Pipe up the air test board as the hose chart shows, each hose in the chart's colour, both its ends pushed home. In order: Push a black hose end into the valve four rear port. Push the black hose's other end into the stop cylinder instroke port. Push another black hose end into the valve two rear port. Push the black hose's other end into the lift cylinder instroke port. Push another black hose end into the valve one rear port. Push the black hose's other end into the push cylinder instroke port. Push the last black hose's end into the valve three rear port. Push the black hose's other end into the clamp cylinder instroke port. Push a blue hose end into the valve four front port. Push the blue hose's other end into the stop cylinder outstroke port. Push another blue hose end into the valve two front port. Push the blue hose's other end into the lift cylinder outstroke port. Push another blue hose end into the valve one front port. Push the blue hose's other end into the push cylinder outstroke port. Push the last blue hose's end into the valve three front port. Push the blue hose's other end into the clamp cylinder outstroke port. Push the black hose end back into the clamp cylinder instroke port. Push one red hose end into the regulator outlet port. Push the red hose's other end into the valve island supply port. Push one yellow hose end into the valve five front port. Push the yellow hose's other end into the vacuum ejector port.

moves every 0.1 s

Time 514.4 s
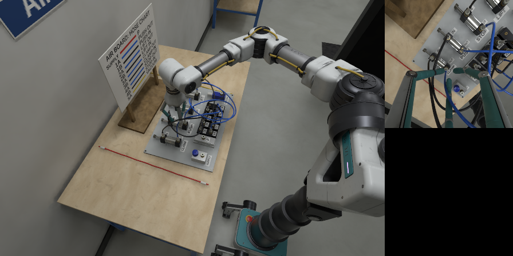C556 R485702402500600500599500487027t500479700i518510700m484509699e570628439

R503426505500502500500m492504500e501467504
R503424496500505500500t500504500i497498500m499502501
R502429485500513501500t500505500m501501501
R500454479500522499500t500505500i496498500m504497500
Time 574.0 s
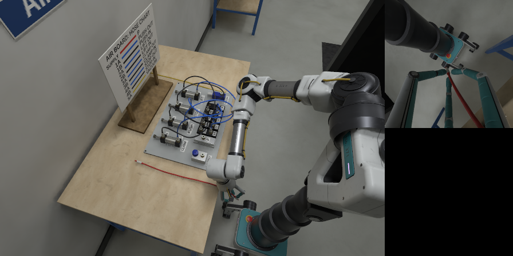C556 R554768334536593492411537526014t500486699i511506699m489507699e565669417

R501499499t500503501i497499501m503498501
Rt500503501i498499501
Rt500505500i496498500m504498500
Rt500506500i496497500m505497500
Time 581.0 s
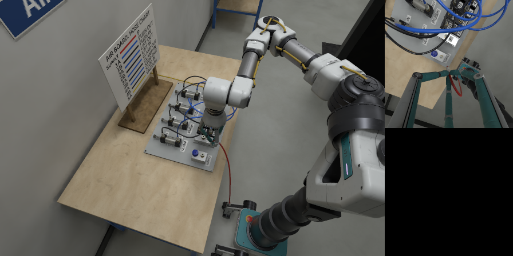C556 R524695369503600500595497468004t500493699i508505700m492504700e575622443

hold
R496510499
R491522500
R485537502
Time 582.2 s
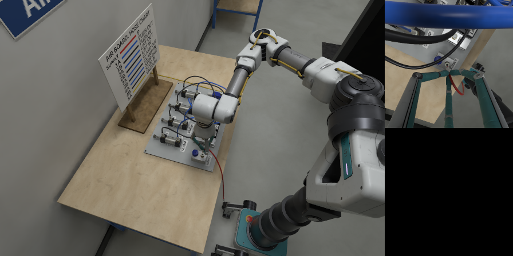C556 R517716371503600500595497468004t500493699i507505700m492505700e573633440

hold
hold
hold
hold
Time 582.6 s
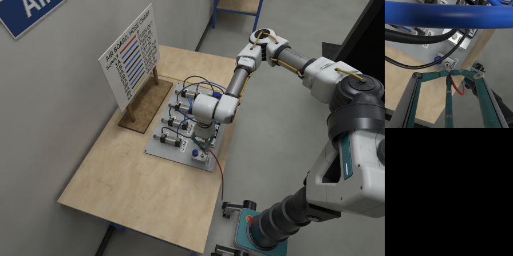C556 R517716371503600500595497468004t500493699i507505700m492505700e573633440

hold
hold
hold
hold
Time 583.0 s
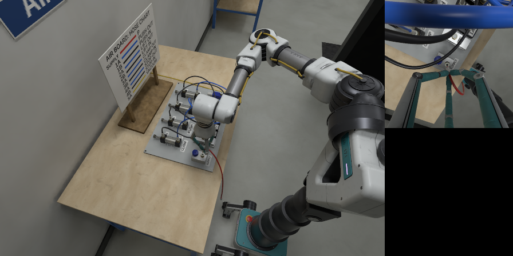C556 R517716371503600500595497468004t500493699i507505700m492505700e573633440

hold
hold
hold
R500504501
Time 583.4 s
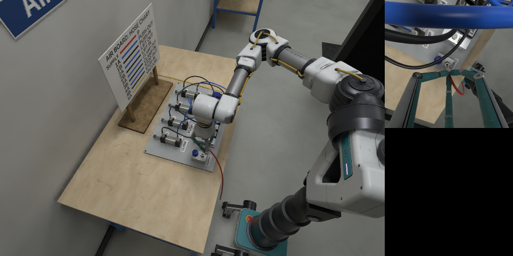C556 R517716371503600500595497468004t500493699i507505700m492505700e573633440

R500510503
R500512502
R501511499
R501507497
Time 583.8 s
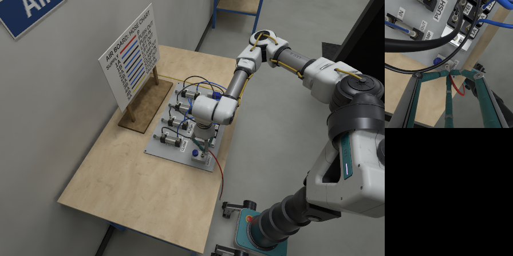C556 R516720372503600500595497468004t500493699i507505700m492505700e573635440

R501506496
R501505497
R501505497
R501504497
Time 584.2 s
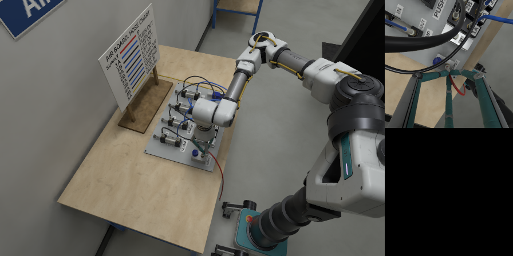C556 R516722371503600500595497468004t500493699i507505700m492505700e573636440

R501503498
R499502501
R497502504
R496502506
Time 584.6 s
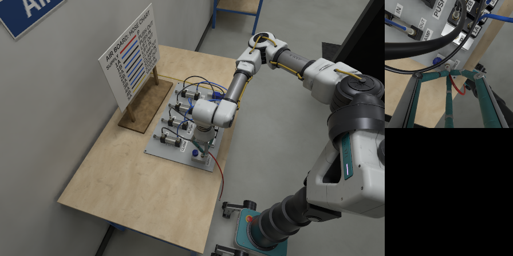C556 R516723371503600500595497468004t500494699i507505700m492505700e573636440

R496502507
R497503505
R499505503
hold
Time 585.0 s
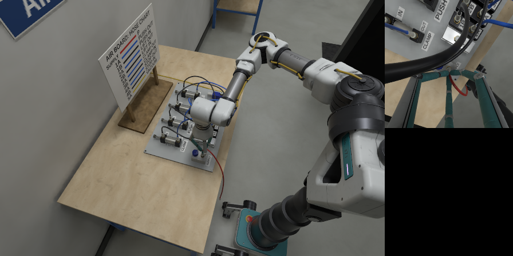C556 R515723373503600499595497468004t500494699i507505700m492505700e573636440

hold
hold
hold
R500505500
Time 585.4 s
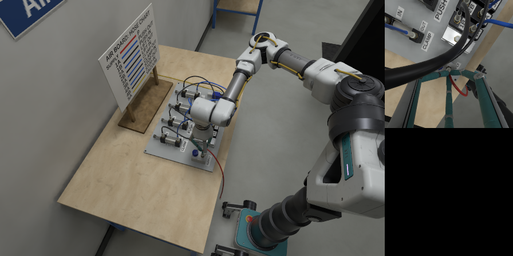C556 R515723373503600499595497468004t500494699i507505700m492505700e573636440

R499508500
R499511500e501503500
R500513500e501503500
R501515500e501503500
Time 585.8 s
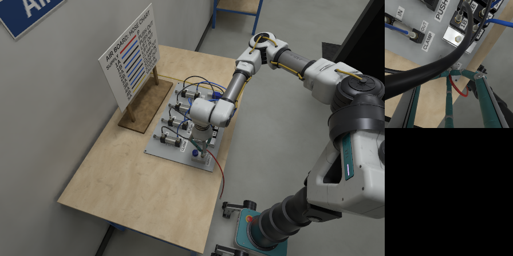C556 R514725373503600499595497468003t500494699i507506700m492505700e573636440

R501515500
R501514500
hold
hold
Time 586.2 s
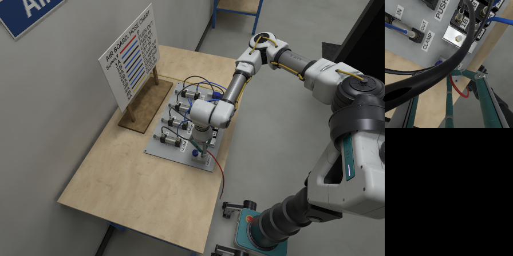C556 R514725373503600499595497468004t500495698i508506699m492506699e573636439

hold
R502508501t500505499i490492497m510492497
R502504501t500499500i495495498m505495498
R501502501t500492501i503500500m497500500
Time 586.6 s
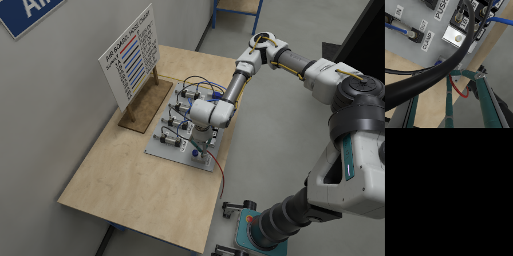C556 R514725373503600499595497468004t500494698i508506699m492506699e573636439

R501500500t500488501i507503500m493503500
R501498500t500489501i508503501m493503501
R501495499t500493500m495503500
R501487496t500497500m498501500
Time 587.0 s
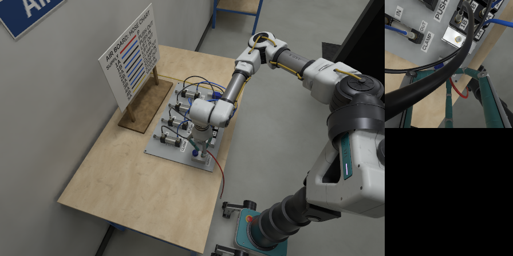C556 R514725373503600500595497468024t500481699i515509700m484509699e573636440

R501478492m501500500
R500465489m501499500
R499454486t500502500
R500442486
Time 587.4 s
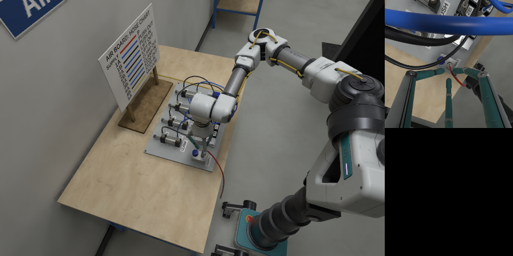C556 R514713370503600500595497468023t500481699i515509700m485509700e571632440

R502434486t500498500i503502500m497502500
R505430488500501499500t500494500i505503500m495503500
R509431489500504499500t500495500m495503500e499464502
R516440491500510499500e504467504
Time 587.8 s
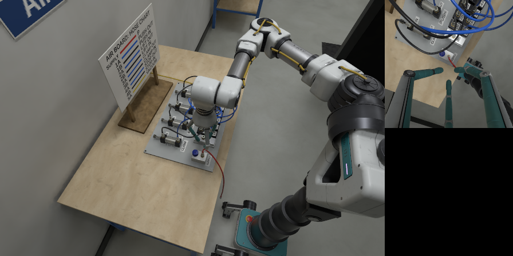C556 R516690367503600499594497465034t500476699i520511700m480512700e569621439

R521453493500518499500
R527471494501528498500
R529485495502536496500
R531497495503542493500
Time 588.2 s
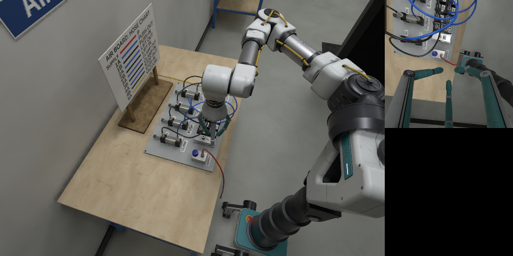C556 R525680365505600499577496436035t500476699i520512700m479512700e571614441

R532505496504545490500t500502500i498499500m502499500e506496503
R534515498505547487500t500506498i491495497m508495497e506501503
R536525500506547484500t500502500i499499500m502499500e507506504
R539539503507547483500
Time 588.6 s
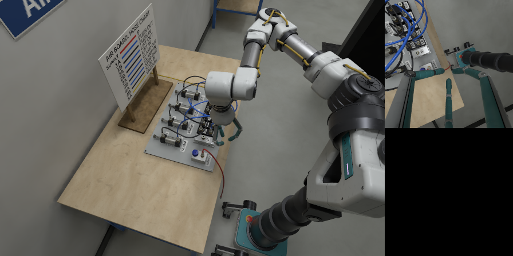C556 R537686365520598499531492405026t500479699i516509699m483509699e573614441

R541550505508547483500
R544559507510547484500i501501500
R545564509511547485500
R545566509512546488500
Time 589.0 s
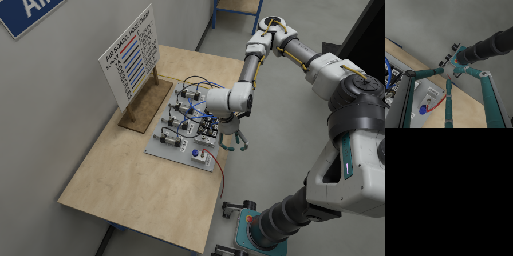C556 R553706367536593493475503403030t500479699i519511699m482510699e578623444

R543566508513545492500t500502500i498499500m501499500e534530510
R537567505514542496500t500506498i492495497m508495497e532528509
R529567502513538500500t500501500i499499500m501499500
R519568498513535504500t500499501m499501501
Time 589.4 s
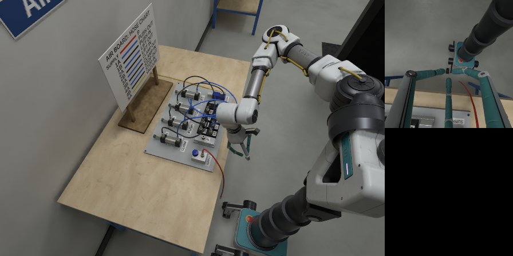C556 R565730369537592490434518428022t500482699i515508698m485508699e588634447

R511568496512532507500
R506569494513531511500
R505569493513530516500
R505568492513530521500
